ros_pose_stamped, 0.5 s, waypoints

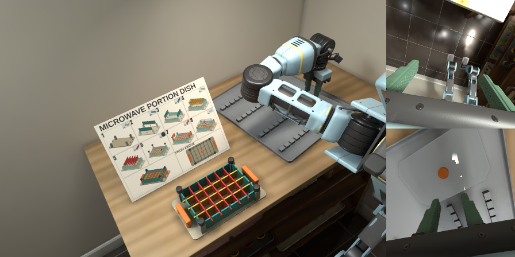R -142 -559 95, 1 0 -100, 16 99 0, 38. L 387 193 248, 0 0 -100, 0 -100 0, 110. Base. Camera 736 -4 905, -35 -62 -70, -80 59 -13
right_pose: {position: {x: -0.1421, y: -0.5593, z: 0.0950}, orientation: {x: 0.079, y: 0.997, z: 0.000, w: 0.006}}
right_gripper: {position: 0.0375}
left_pose: {position: {x: 0.3865, y: 0.1929, z: 0.2475}, orientation: {x: 1.000, y: 0.000, z: 0.000, w: 0.001}}
left_gripper: {position: 0.1100}
base: {forward: 0.0000, left: 0.0000, turn_left: 0.000}

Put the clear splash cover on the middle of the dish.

right_pose: {position: {x: -0.1798, y: -0.5607, z: 0.0600}, orientation: {x: 0.080, y: 0.997, z: 0.000, w: 0.002}}
left_pose: {position: {x: 0.3867, y: 0.1929, z: 0.2475}, orientation: {x: 1.000, y: 0.000, z: 0.000, w: 0.001}}
base: {forward: 0.0001, left: 0.0001, turn_left: 0.000}
